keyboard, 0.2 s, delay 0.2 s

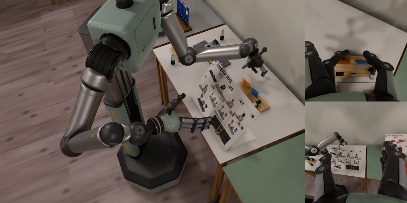R 64 773 544, 83 23 50, 52 1 -86, 126, tips 0 -75 145, 23 74 147, 0 74 147, -23 74 147. L 503 1175 1063, 38 92 -3, 51 -24 -83, 34, tips 0 27 145, 23 -101 131, 0 -25 146, -23 -102 129. Base. Camera 2082, -9 79 61, 99 11 0

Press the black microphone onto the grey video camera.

L> a11 f8 s45 i3 e2 j4
